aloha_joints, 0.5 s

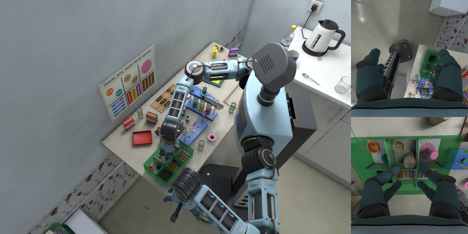R joints 90 -4 -103 77 -87 78 22, 416 102 108, -1 0 -100, -51 -86 1, 36, tips 19 -26 131, 19 27 131, -19 25 131, -19 -26 131. L joints 117 96 -88 122 -75 115 10, 322 400 319, 0 -1 -100, 94 -34 0, 112, tips 19 66 131, 19 -66 131, -19 -66 131, -19 66 131. Torso joints 819. Base. Camera 335 632 1190, 6 -57 -82, -99 -13 1
[2.040, 1.668, -1.535, 2.135, -1.315, 2.012, 0.176, 1.00, 0.019, 0.066, 0.131, 0.019, -0.066, 0.131, -0.019, -0.066, 0.131, -0.019, 0.066, 0.131, 1.563, -0.075, -1.793, 1.340, -1.514, 1.356, 0.378, 0.33, 0.019, -0.026, 0.131, 0.019, 0.027, 0.131, -0.019, 0.025, 0.131, -0.019, -0.026, 0.131, 0.819, 0.000, 0.000, 0.000]

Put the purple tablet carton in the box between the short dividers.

[2.042, 1.664, -1.533, 2.135, -1.312, 2.015, 0.179, 1.00, 0.019, 0.066, 0.131, 0.019, -0.066, 0.131, -0.019, -0.066, 0.131, -0.019, 0.066, 0.131, 1.642, 0.231, -1.824, 1.623, -1.499, 1.333, 0.343, 0.39, 0.019, -0.030, 0.131, 0.019, 0.031, 0.131, -0.019, 0.030, 0.131, -0.019, -0.031, 0.131, 0.817, 0.000, 0.000, 0.000]
